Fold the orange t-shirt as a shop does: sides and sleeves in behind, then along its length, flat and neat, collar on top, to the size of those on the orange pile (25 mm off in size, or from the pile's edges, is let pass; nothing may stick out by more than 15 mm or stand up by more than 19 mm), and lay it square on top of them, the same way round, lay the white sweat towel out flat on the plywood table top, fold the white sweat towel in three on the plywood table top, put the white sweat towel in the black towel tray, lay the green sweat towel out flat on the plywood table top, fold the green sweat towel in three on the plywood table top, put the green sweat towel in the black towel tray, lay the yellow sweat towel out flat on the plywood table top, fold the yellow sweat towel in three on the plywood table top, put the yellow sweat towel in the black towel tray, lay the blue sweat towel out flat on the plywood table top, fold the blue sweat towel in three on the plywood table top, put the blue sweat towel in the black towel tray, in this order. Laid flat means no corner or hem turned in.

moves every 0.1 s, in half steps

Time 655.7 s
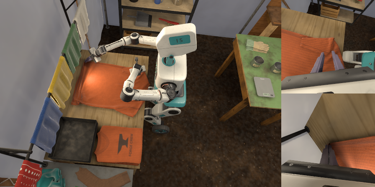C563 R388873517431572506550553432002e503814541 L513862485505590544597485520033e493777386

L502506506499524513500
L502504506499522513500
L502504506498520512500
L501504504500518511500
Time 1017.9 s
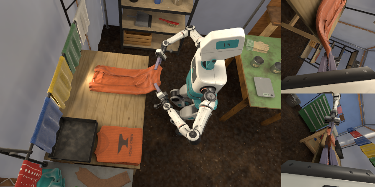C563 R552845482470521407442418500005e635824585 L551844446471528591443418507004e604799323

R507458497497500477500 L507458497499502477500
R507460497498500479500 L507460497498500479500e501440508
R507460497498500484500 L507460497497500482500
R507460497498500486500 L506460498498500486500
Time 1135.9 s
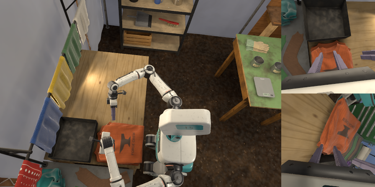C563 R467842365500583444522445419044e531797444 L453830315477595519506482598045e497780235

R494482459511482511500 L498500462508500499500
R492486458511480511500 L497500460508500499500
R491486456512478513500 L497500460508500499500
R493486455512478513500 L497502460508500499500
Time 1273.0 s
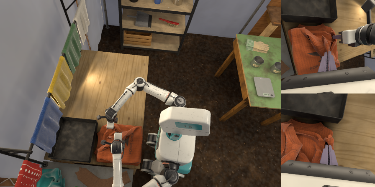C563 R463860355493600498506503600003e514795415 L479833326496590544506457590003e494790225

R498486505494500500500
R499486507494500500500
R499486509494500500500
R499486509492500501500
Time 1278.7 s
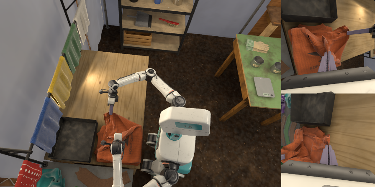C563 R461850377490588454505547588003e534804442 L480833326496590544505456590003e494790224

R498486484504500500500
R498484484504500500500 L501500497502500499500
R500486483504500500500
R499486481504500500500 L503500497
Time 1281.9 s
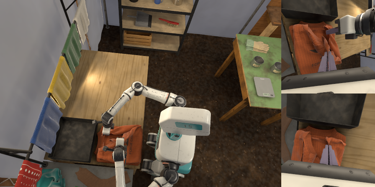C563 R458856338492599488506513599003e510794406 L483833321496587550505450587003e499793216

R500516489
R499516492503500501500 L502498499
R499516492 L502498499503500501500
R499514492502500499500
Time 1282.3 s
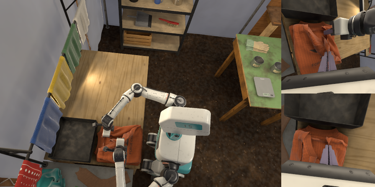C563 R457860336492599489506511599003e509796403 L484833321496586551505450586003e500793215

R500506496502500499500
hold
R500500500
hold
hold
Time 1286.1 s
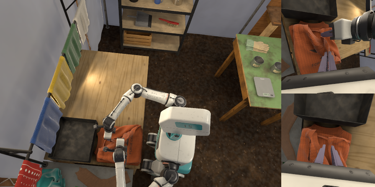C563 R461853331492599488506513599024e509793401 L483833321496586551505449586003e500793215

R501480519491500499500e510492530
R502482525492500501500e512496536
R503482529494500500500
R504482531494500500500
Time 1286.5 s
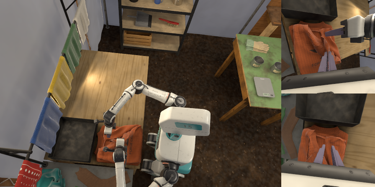C563 R461849336492598482506519598027e511792408 L483833321496586551505449586003e500794215

R503486535494500500500
R503488540493500499500
R503490540493500499503
R504494537494500500500
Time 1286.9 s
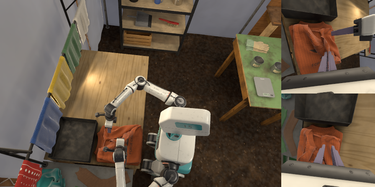C563 R462846344492597477506524597027e515793417 L483833321496586551505449586003e500794215

R505496535494500500500
R505498533
R503498529497500499500
R502500516498500501500
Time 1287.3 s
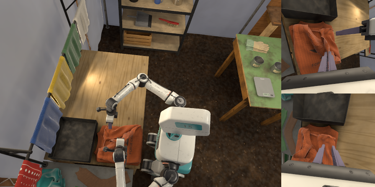C563 R463845351492596473506527596030e518794424 L483833321496586551505449586003e500794215

R500500506
R498500501500500500500
R500500500
hold
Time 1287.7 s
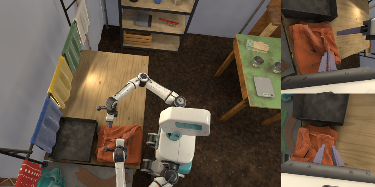C563 R463845352492596473506528596030e519795425 L483833321496586551505449586003e500794215

hold
hold
R507500508
R514500514498500501500
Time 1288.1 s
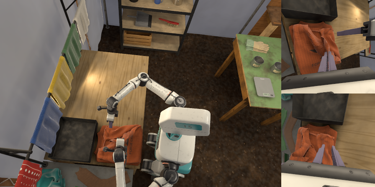C563 R464845353491596473506528596030e519795425 L483833321496586551505449586003e500794215

R520500518496500500500
R525500518496500500503
R527500519496500500500e526500533
R530500520494500500500
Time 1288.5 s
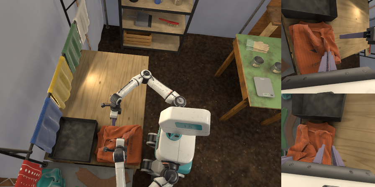C563 R469845357491595469506531595033e524796432 L483833321496586551505449586003e500793215

R533500523494500500500
R535502523496500500500
R536500520496500500500
R540500518494498500500
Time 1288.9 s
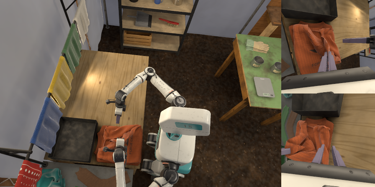C563 R477845362490593465506535593033e531797440 L483833321496586551505449586003e500793215

R542500518494498500500
R541500516496500500503
R540502514495500498500
R540504514495500498505
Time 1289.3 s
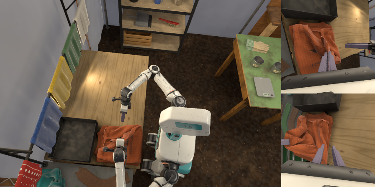C563 R486846366491592461506539592033e540799446 L483833321496586551505449586003e500793215

R541504511
R541504510497500499500
R538504508496500500500
R538506508e536500520
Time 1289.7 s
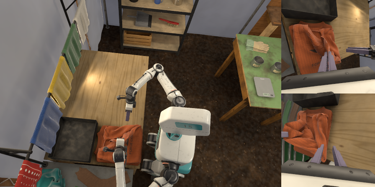C563 R495846368490591459506542591038e548801451 L483833321496586551505449586003e500793215

R535506505498500501500e535496516
R532504504497500499500
R529504503497500499503
R525504503497498499500
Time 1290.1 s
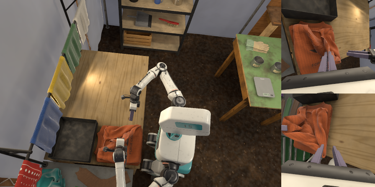C563 R501848369490590457506543590038e555801454 L483833321496586551505449586003e500793215

R513502501
hold
R500500500500500500500
hold
hold
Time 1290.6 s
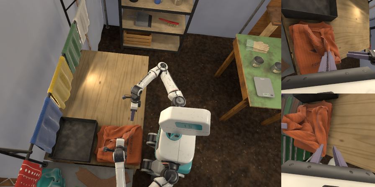C563 R503848369491590457505544590041e556801455 L483833321496586551505449586003e500793215

hold
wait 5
R497500493502500499496
R495502487503500501493
R495502483503500501500
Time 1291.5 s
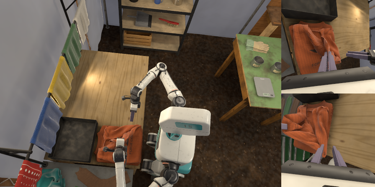C563 R502848367490590458505543590034e554801454 L483833321496586551505449586003e500793215

R495500483504500500492
R494500481
R494502479504500499496
R494504479506500500500
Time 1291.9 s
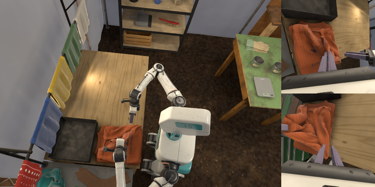C563 R501848363491592461505540592025e548800451 L483833321496586551505449586003e500793215

R492504480506500500495
R494504479504500500500
R494506479504502500494
R492506480506502500500
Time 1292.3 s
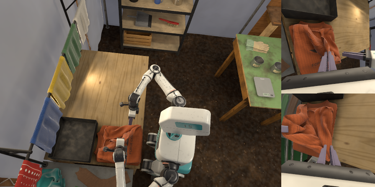C563 R499849358491593465506536593014e542800447 L483833321496586551505449586003e500793215

R493506481506500500495
R495508483506500500500
R495510483506500500500
R496510484506500500500
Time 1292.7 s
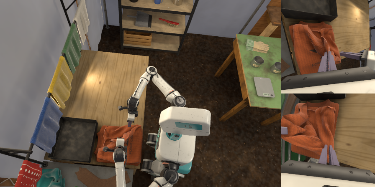C563 R498851354491595470506531595008e535799443 L483833321496586551505449586003e500793215

R495510487506500500492
R496512489504500500500
R496514491503500501500e489494489
R499520492
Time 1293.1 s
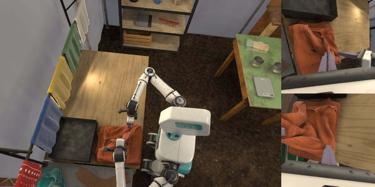C563 R497854352491596473506528596000e531798439 L483833321496586551505449586003e500793215

R498526494
R500532496
R499532496
R500528496
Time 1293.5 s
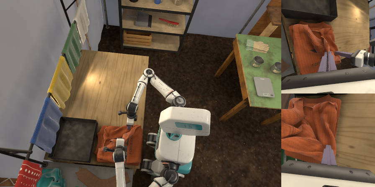C563 R497861351491596473506528596000e531801439 L483833321496586551505449586003e500793215

R499524496
R500518494
R499512492
R500506489
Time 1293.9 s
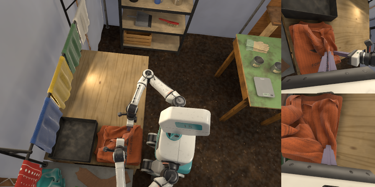C563 R497864349491596473506528596000e530803438 L483833321496586551505449586003e500793215

R499502487
R498502486
R500502483
R501500480
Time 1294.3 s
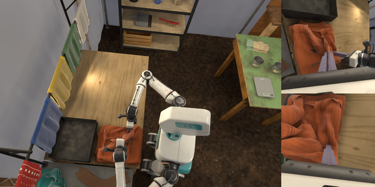C563 R497864346491596473506528596000e528803436 L483833321496586551505449586003e500793215

R501500480
R501502480
R500502483
hold
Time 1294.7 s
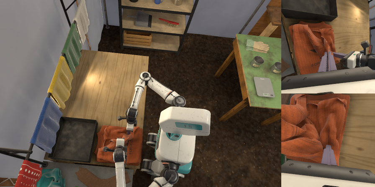C563 R497864342491596473506528596000e525803433 L483833321496586551505449586003e500793215

R499500496500500500500
hold
hold
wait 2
R502490499
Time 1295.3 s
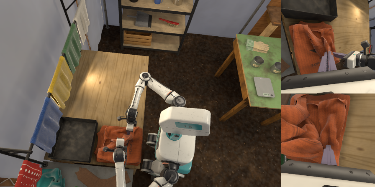C563 R497864342491596473506528596000e524803432 L483833321496586551505449586003e500793215

R503480501
R503472503
R501470504
R502472506
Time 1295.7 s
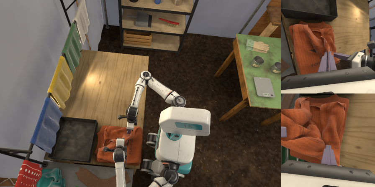C563 R497858343491596473506528596000e525801433 L483833321496586551505449586003e500793215

R501474508500500500510
R502476510496498500509
R501478513494498500514
R500480517494500500500
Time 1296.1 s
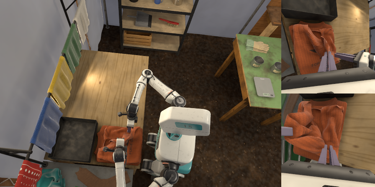C563 R497853345491595470505531595008e527799436 L483833321496586551505449586003e500793215

R502482521492500501512
R502482525491500499500
R500484532491500499513e535498529
R499486535493500499500e539496532 Le501498497
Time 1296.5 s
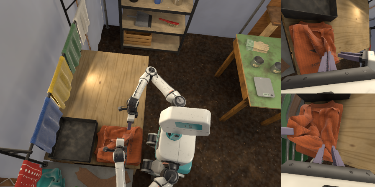C563 R498849352491593464505537593029e534799442 L483833321496586551505449586003e500793215

R500486537494500500506
R499488541492500501500
R498490544492500501506
R498492544494500500500
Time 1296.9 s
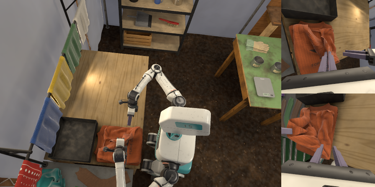C563 R497846360490590458505542591041e544800449 L484833321496586551505449586003e500793215

R499494541496500500505
R499496541496500500500
R497496540494500500504
R498498538
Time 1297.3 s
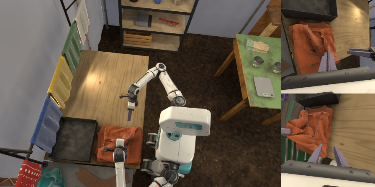C563 R497846369490589455505546589050e553802453 L483833321496586551505449586003e500793215

R498500531496500500500
R499500518
hold
hold
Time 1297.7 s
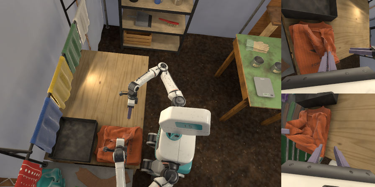C563 R497845373490588453505547588050e557802455 L483833321496586551505449586003e500793215

R500500500
hold
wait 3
R499500503 L496500506498500501500
R498500505 L491500510496500500500
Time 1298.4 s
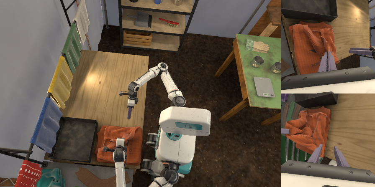C563 R497845373490588453505547588050e557802455 L483833321496586551505450586003e499793215

R497500508 L490500513
R497500508 L490502513497500499500
R498500505 L488502513496500501500
R497500508498500501503 L487502516494500502500
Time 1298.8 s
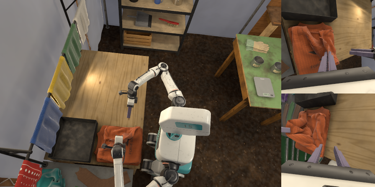C563 R496845374490588453505547588050e557802455 L481833324496588548505453588003e496792220

R497500508 L487502516494500500500
R497500508 L485502517496500500500
R497500508 L485504517496500501500
R497500510 L486504519494500502500
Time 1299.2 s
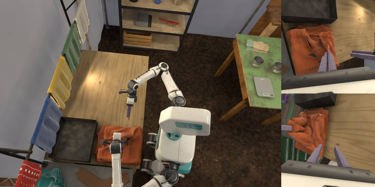C563 R495845376490587453505548588053e558802455 L478834327496590544506456590003e493790226

R496498510 L484504519494500500500
R496498510497500499500 L484504519494500500500
R496500510 L484506519494500500500
R496500510500502500503 L485506521494498500500
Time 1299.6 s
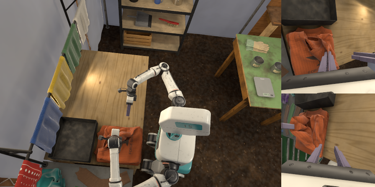C563 R494845378490587452505549587053e559803456 L475835331496592540506461592003e489789233

R496500510500502500500 L482506520494498500500
R496500510498500501500 L482506520494500500500
R496500510 L483506522492500501500
R496500510 L483508522492500501500
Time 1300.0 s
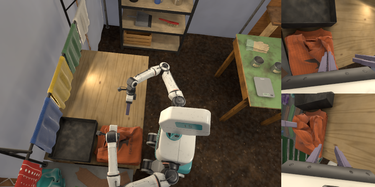C563 R493845381490587451505550587056e560803456 L471836336495594534505466594003e487788241

R496500510497500499500 L483510522492500501500
R495500509 L483510522492500501500
R493500509498500501503 L483512522490500502500
R494500511498500501500 L483512522490500502500
